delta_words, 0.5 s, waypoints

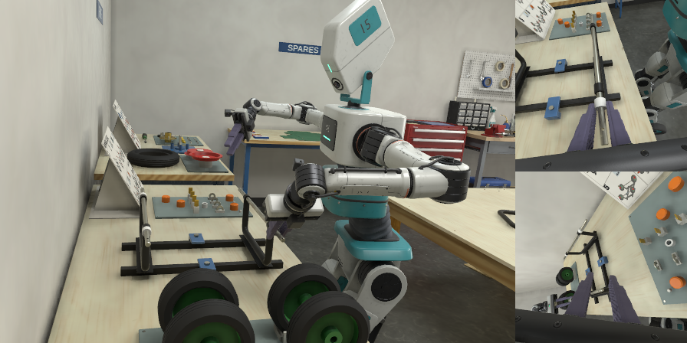R -82 289 1643, -28 54 -79, 22 84 50, 31. L 78 401 1086, -19 71 68, 96 -1 28, 21. Base. Camera 533, 2 22 98, 100 -8 0

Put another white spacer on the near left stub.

R right 0 L left 5 away 15 tipaway 0 open 40 B500500500
